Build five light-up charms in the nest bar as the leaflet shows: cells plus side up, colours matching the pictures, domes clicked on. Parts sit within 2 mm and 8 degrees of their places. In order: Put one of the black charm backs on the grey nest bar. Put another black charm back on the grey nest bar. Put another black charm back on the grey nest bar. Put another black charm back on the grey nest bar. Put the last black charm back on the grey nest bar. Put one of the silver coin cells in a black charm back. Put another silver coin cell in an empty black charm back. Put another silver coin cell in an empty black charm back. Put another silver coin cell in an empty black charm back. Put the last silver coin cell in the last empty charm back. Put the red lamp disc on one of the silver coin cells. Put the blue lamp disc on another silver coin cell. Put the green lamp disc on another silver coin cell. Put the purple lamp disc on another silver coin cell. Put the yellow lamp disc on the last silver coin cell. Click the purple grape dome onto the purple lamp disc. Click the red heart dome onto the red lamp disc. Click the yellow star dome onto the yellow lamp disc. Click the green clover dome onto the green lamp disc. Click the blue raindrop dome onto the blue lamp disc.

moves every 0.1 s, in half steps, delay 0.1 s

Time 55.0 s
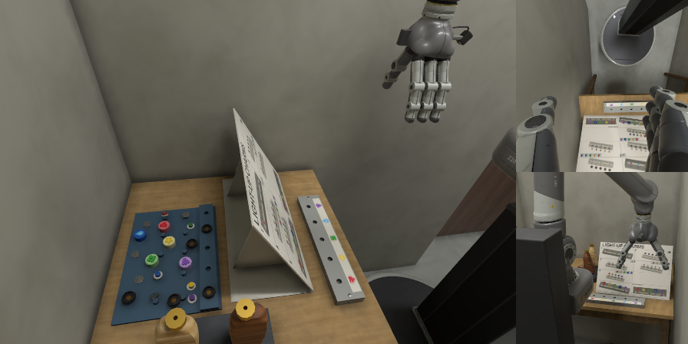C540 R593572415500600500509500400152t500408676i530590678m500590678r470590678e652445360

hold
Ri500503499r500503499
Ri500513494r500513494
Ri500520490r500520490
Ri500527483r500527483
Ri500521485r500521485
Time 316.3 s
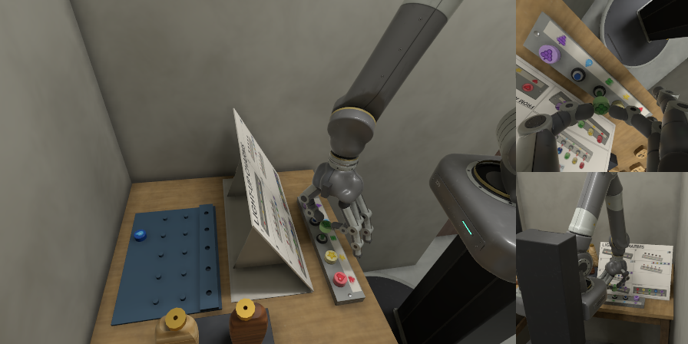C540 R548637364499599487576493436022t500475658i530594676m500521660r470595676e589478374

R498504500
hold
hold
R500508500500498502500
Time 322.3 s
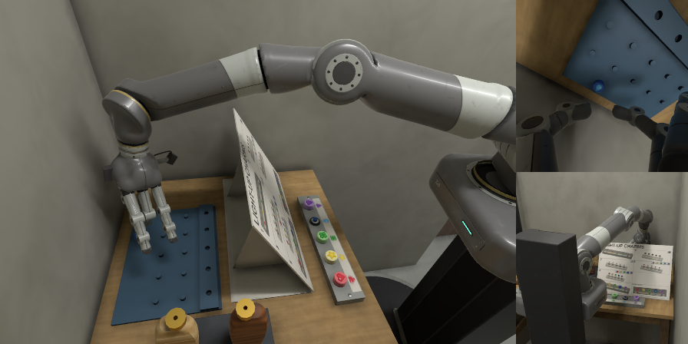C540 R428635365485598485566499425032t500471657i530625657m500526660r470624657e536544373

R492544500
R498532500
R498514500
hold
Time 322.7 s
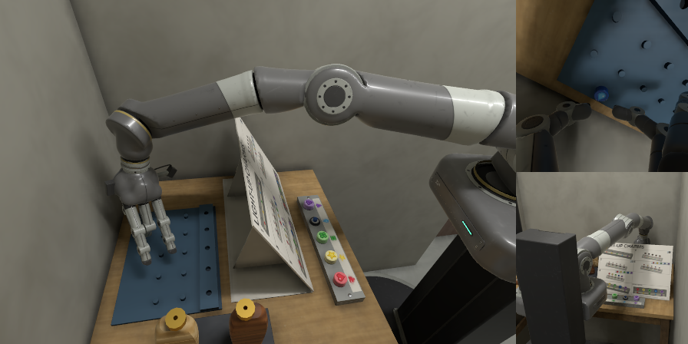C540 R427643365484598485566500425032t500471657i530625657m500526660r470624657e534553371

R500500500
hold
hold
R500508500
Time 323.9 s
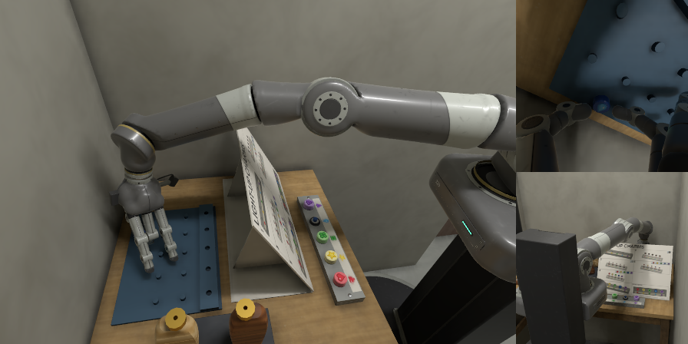C540 R427651365483597485566500425032t500471657i530625657m500526660r470624657e534559371

hold
Rt500504500m500496500
Rt500505500m500495500
hold
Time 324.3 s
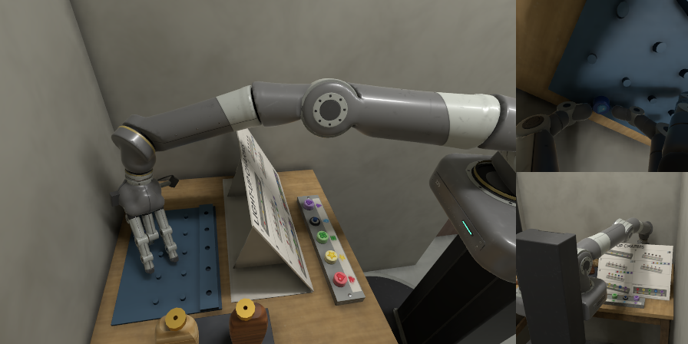C540 R427652365483597485566500425028t500473657i530625657m500524660r470624657e534560371

Rt500503500m500495500
Rt500503500m500496500
Rt500500499i500499501m500497498r500499502
Rt500503498i500495504m500493496r500496504
Rt500505496i500491507m500489494r500493506
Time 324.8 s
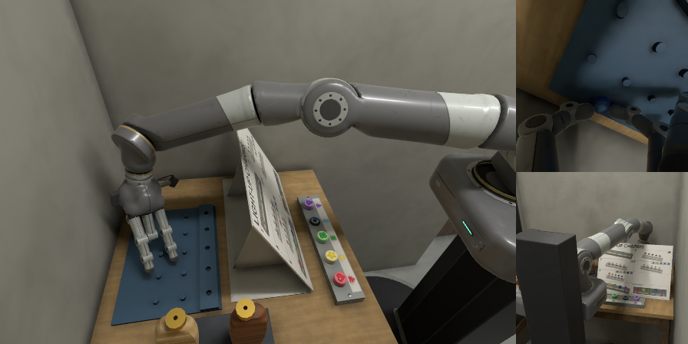C540 R427652365483597485566500425022t500475658i530624657m500521660r470624657e534559371

Ri500492506m500490495r500493506
R500492500t500507497i500492506m500488495r500492506
R500482500i500492505r500492506
R500474502i500492505r500492506
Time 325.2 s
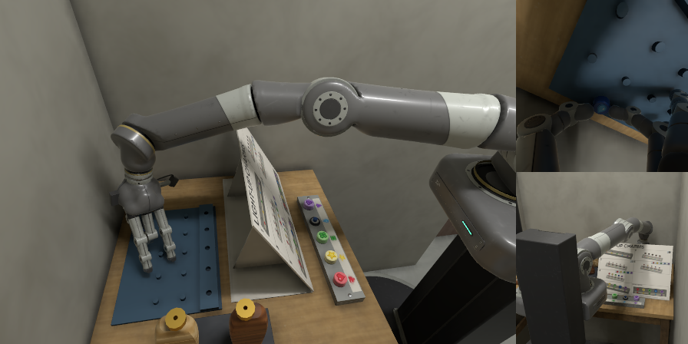C540 R426650365483597485566500425022t500475658i530614666m500521660r470615665e534559371

R500470502i500492505r500492505
R500472500i500492505r500492505
R500480500t500508496i500492505r500493504
R500488500i500491504m500489495r500493504
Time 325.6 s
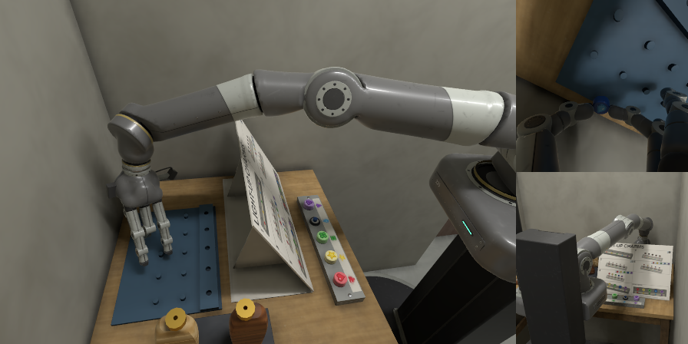C540 R426644365483597485566500425022t500475658i530602673m500520660r470604672e534554371

hold
Ri500495502r500496502
hold
R502498500r500497501
R506486500
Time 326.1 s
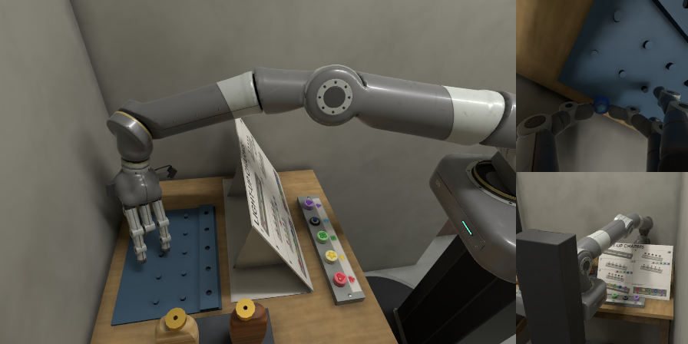C540 R426644365483597485566500425022t500475658i530595676m500520660r470599675e534554371

R511470501r500497501
R519452503
R530438503
R536420503
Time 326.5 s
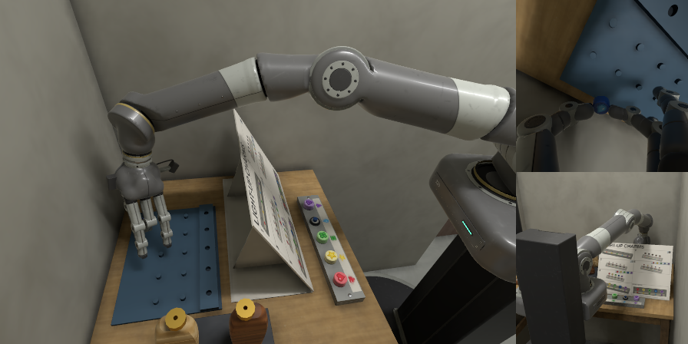C540 R430636365483597485566500425022t500475658i530595676m500520660r470595676e538539375

R542410504
R549406504
R550406504
R553406505
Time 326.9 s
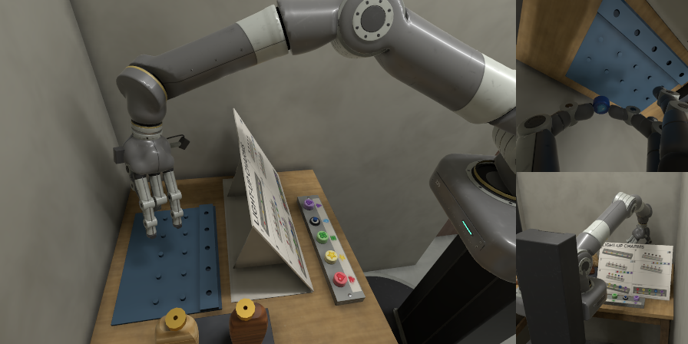C540 R438619366482597485566501425022t500475658i530595676m500520660r470595676e545522378

R555408505501502498500
R559412504
R563414503
R567418506
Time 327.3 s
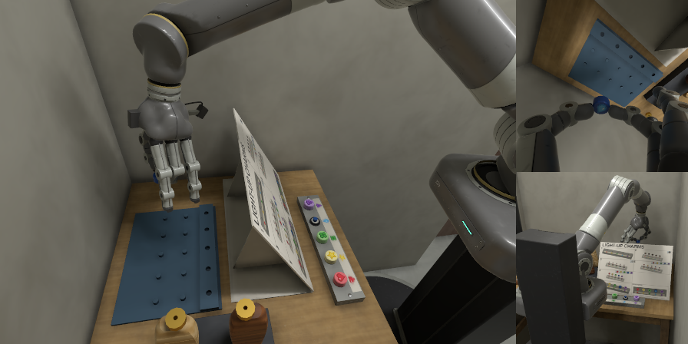C540 R450598367482597486565501424022t500475658i530595676m500520660r470595676e558503379

R574424506
R582434506
R589444509500502498500
R595464509
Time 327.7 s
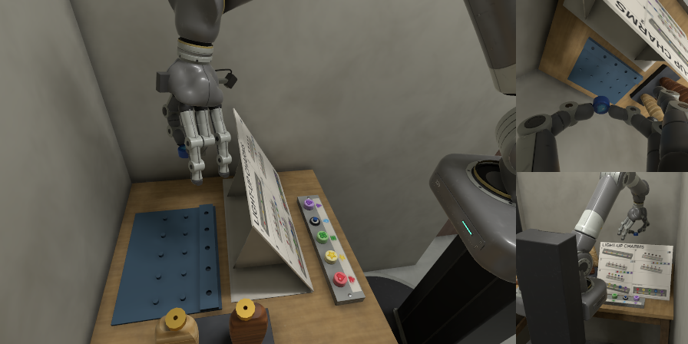C540 R467582368482597486565502424022t500475658i530595676m500520660r470595676e574487378

R601486509
R602510511501500496500
R598530512
R592546512
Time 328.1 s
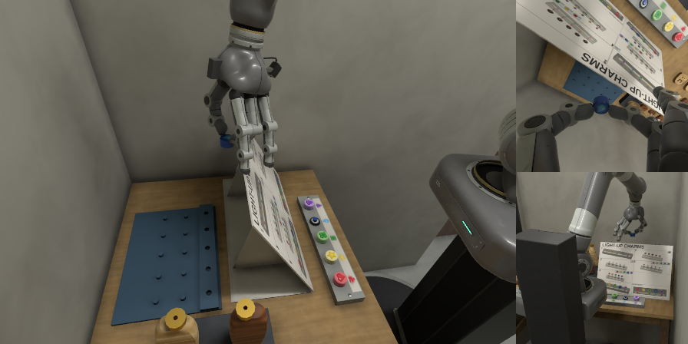C540 R489578370482598487564502423022t500475658i530595676m500520660r470595676e594476374

R586558513500502498500
R580568513
R575572512
R571576511502500500500
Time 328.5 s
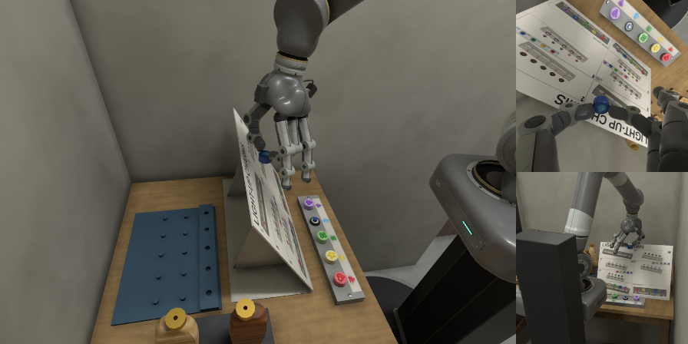C540 R509591373482598488563502423022t500475658i530595676m500520660r470595676e604471370

R569578512
R565580511
R563582513500502498500
R563586511
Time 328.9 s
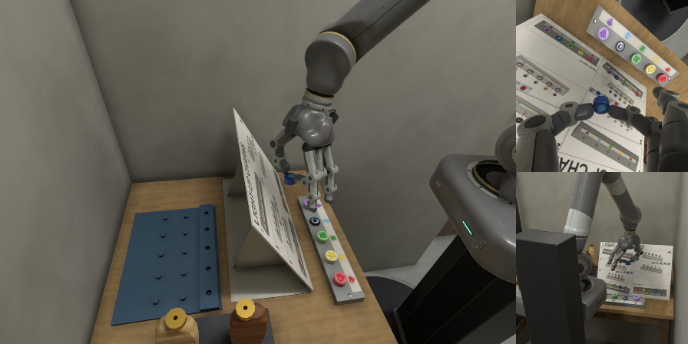C540 R524609375482598488563502423022t500475658i530595676m500520660r470595676e605471372

R561584512502502500500
R556582511e471522551
R549576508e467526558
R541566506e465526542
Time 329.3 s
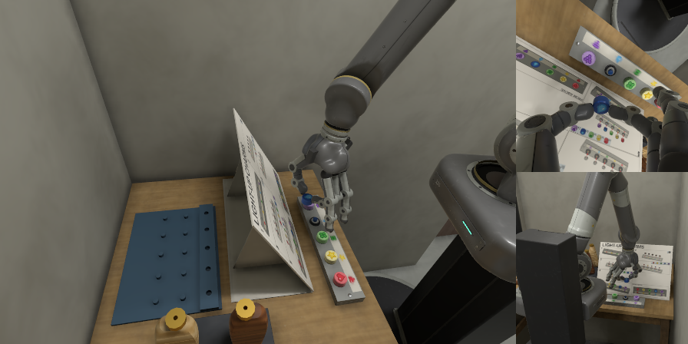C540 R538628378483598489562502422022t500475658i530595676m500520660r470595676e600475381

R532554502
R521542501
R511532501
R502526501
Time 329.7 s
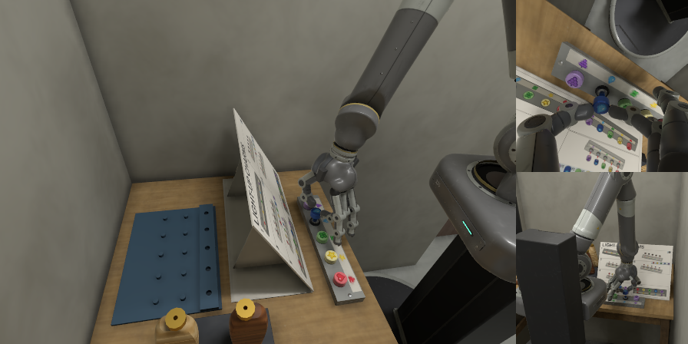C540 R545642379483598489562502422022t500475658i530595676m500520660r470595676e591482390

R500522500
R500518500
R500514500
R500512500
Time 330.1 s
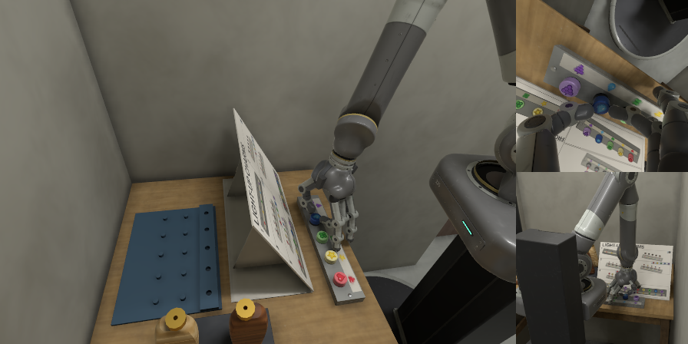C540 R545646379483598489562502422022t500475658i530595676m500520660r470595676e587484391

R500512500
R500516500
R500518500
R500508500
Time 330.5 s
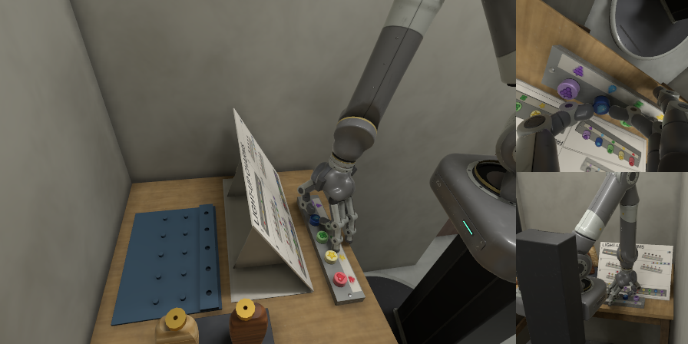C540 R545648379483598489562503422023t500475657i530595676m500521659r470595676e585485392

R500500500t500506499m500491498
R500498500t500502499m500497499
Rt500499500m500501500
Rt500497499m500502499
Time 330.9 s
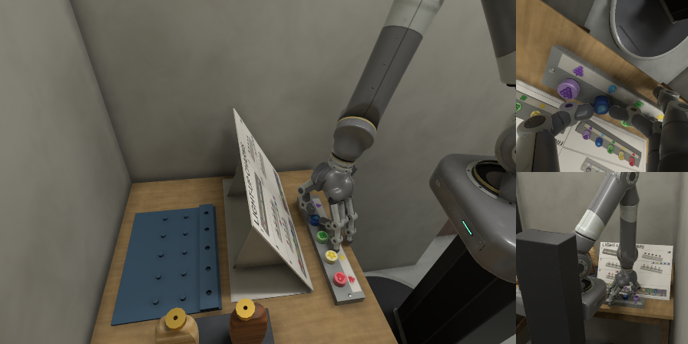C540 R545647379483598489562502422022t500475658i530595676m500521659r470595676e586485392

Rm500503500
Ri500505498m500503500r500505497
Rt500498501i500517491m500503501r500516491
R500496500t500497501i500520489m500505501r500517490
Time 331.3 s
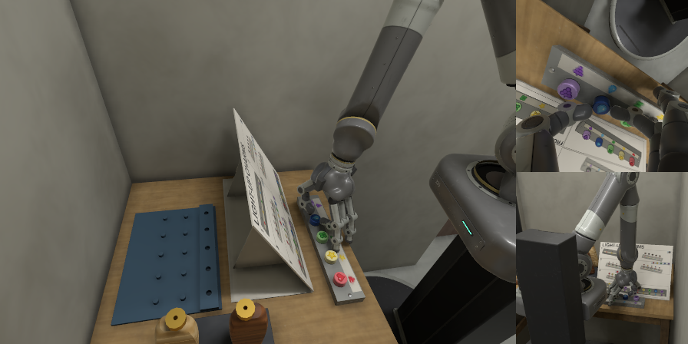C540 R545647379483598489562502422028t500473657i530596676m500523659r470596675e585485392

R500486500t500495501i500519488m500506501r500516490
R500474500501500498500t500497501i500513490m500504501r500512491
R501458498505500495500t500492503i500508493m500510506r500510493
R498442492506500490500t500489511i500505496m500513515r500507494
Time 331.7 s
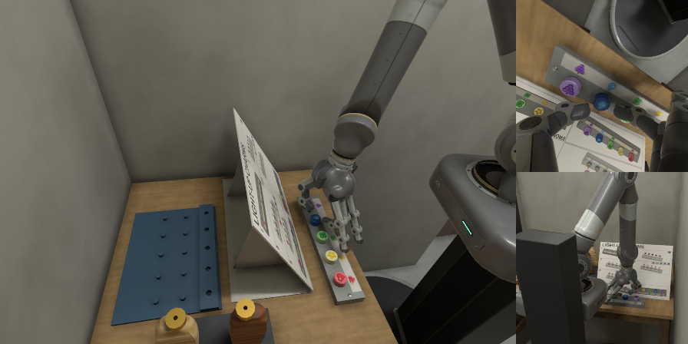C540 R545644379484598489562502422037t500469658i530620662m500529660r470616663e588483390

R499430490509500485500t500484516m500510513r500505496
R499424490510500483500m500509510
R499432490509500485500i500502498
R500444492507500488500
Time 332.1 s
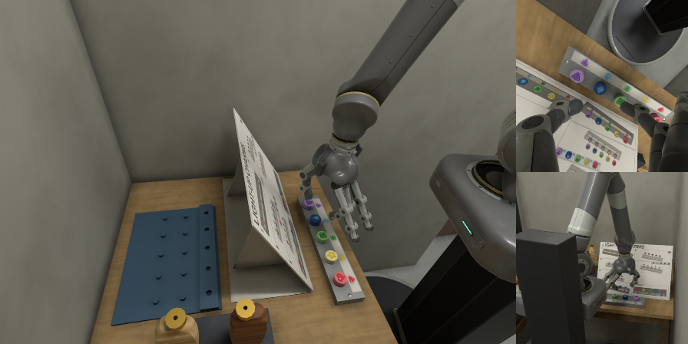C540 R545629377493600496562501422066t500454672i530624658m500543675r470625657e598474374

R501460496506500490500
R500474498502500493500t500502499
R498488499
hold
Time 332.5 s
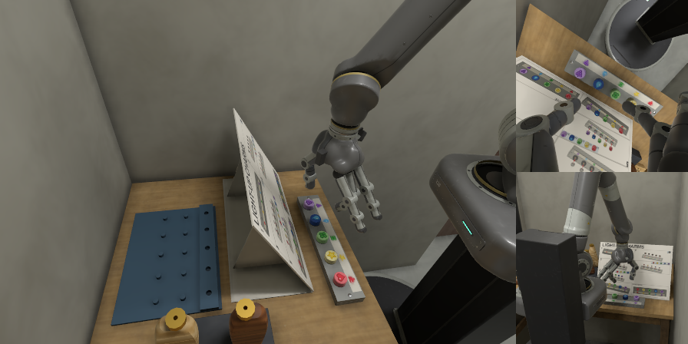C540 R545619376499600500563500422071t500451675i530624657m500546677r470625657e604471368

R500500500
hold
hold
hold
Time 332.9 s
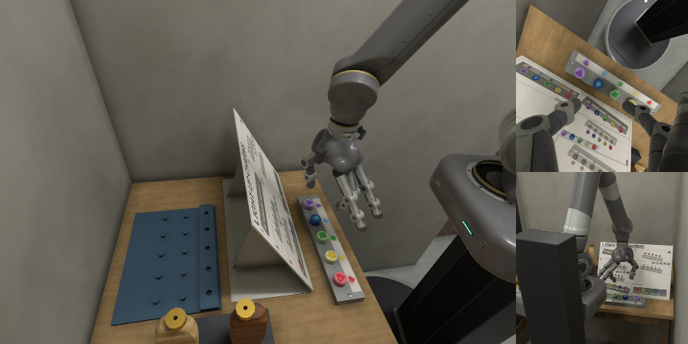C540 R545619376500600500563500422071t500452675i530624657m500546677r470625657e604471368

hold
hold
hold
hold
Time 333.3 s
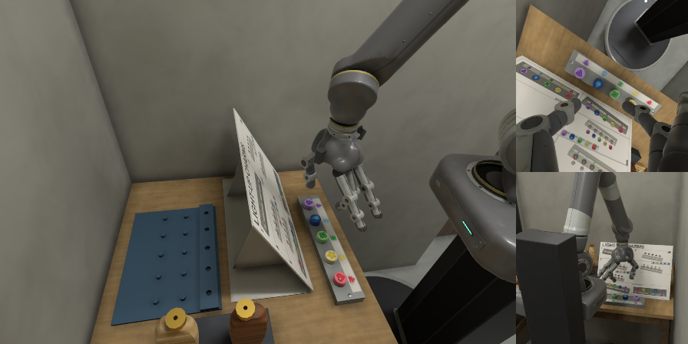C540 R545619376500600500563500422071t500452675i530624657m500546677r470625657e604471368

done
